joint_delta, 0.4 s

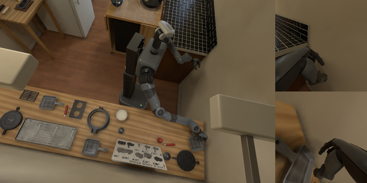R joints 43 41 -47 55 10 -31 16, 787 -396 96, 34 -55 -76, 91 39 13, 30, tips 17 14 123, 26 78 125, 6 44 75, -13 40 67. L joints -6 57 -22 134 -6 -77 135, 528 304 202, 67 -26 -69, -36 -93 1, 15, tips 17 -25 124, 25 -68 125, 6 -44 75, -13 -40 67. Torso joints 695. Base. Camera 120 -716 1336, -6 38 -92, 91 40 11

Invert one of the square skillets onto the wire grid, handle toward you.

R425498521619406434564501t499499500i500500500m500500501r500500500 Lt500500500i501499500m500500499r500500500
